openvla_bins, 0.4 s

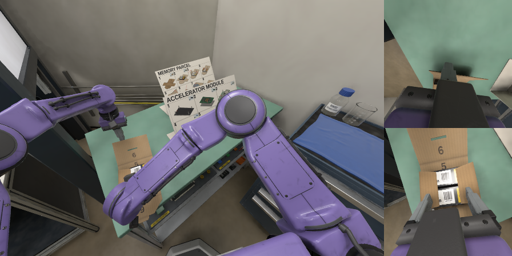R -214 208 528, -25 13 96, 92 -27 28, 84. L -333 46 640, 3 78 63, 93 -26 27, 0. Camera 1427, 0 -71 -70

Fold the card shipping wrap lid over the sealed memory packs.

128 128 128 128 128 128 228 136 128 101 118 131 125 0
